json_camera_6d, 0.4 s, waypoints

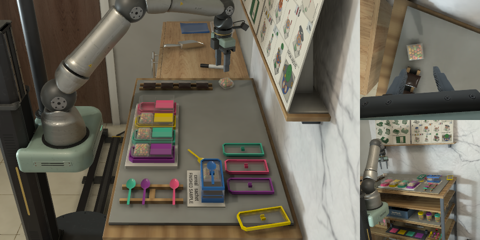R 163 -210 1626, 3 85 53, 39 48 -79, 54. Base. Camera 799, 0 -85 -53
{"arm": {"position": [0.163, -0.210, 1.626], "rotation": [0.919, -0.231, 0.318, 0.392, 0.476, -0.787], "gripper": 0.054}, "base": [0.000, 0.000, 0.000]}

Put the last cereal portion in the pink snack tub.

{"arm": {"position": [0.185, -0.195, 1.660], "rotation": [0.909, -0.248, 0.336, 0.416, 0.476, -0.775], "gripper": 0.054}, "base": [0.000, 0.000, 0.000]}
